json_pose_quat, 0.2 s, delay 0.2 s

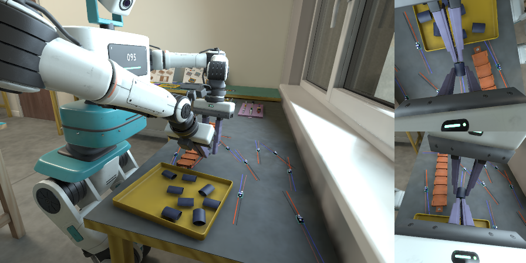R 394 -1 76, 12 68 -72, 99 -17 0, 5. L 402 46 71, -2 -10 -99, -98 18 0, 30. Base. Camera 545 -613 378, -26 90 -34, 96 29 3
{"right": {"position": [0.394, -0.001, 0.076], "rotation": [0.240, -0.710, -0.598, -0.285], "gripper": 0.005}, "left": {"position": [0.402, 0.046, 0.071], "rotation": [0.039, 0.641, -0.766, 0.033], "gripper": 0.030}, "base": [0.000, 0.000, 0.000]}

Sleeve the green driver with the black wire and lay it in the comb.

{"right": {"position": [0.395, 0.002, 0.076], "rotation": [0.241, -0.710, -0.597, -0.286], "gripper": 0.017}, "left": {"gripper": 0.027}}
